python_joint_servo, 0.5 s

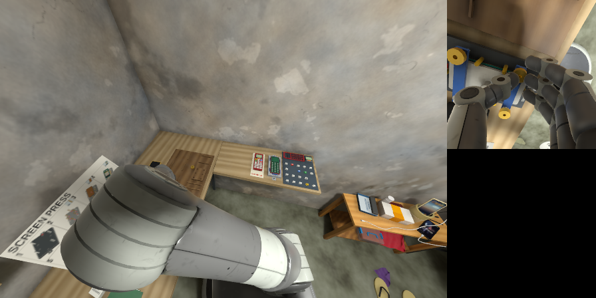R joints -91 35 -42 122 24 44 103, 314 362 80, 0 -3 -100, 2 -100 3, 7, tips 0 -16 175, 30 14 178, 0 14 178, -30 14 178. Torso joints 763. Base. Camera 19 153 831, 67 -3 -74, -5 -100 0
arm.servo_j([-1.595, 0.605, -0.727, 2.126, 0.426, 0.770, 1.791])
arm.gripper.move(0.007)
arm.move_thumb(0.000, -0.016, 0.175)
arm.move_index(0.030, 0.014, 0.178)
arm.move_middle(0.000, 0.014, 0.178)
arm.move_ring(-0.030, 0.014, 0.178)
torso.move(0.763)
base.move(0.000, 0.000, 0.000)

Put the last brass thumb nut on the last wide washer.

arm.servo_j([-1.597, 0.579, -0.745, 2.117, 0.375, 0.800, 1.771])
arm.gripper.move(0.015)
arm.move_thumb(0.000, -0.020, 0.176)
arm.move_index(0.030, 0.018, 0.178)
arm.move_middle(0.000, 0.018, 0.178)
arm.move_ring(-0.030, 0.017, 0.178)
